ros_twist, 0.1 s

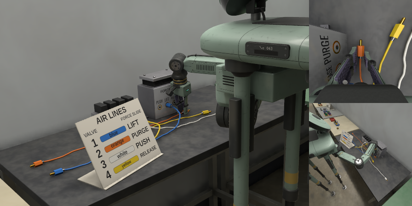R 725 -229 21, 13 -19 -97, -99 -1 -13, 18. Base. Camera -536 954 593, 75 -60 -29, -64 -77 -7

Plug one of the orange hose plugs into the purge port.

twist: {linear: {x: -0.033, y: 0.010, z: 0.041}, angular: {x: -0.13, y: 0.00, z: 0.00}}
gripper: {position: 0.000}
cmd_vel: {linear: {x: 0.000, y: 0.000}, angular: {z: 0.00}}
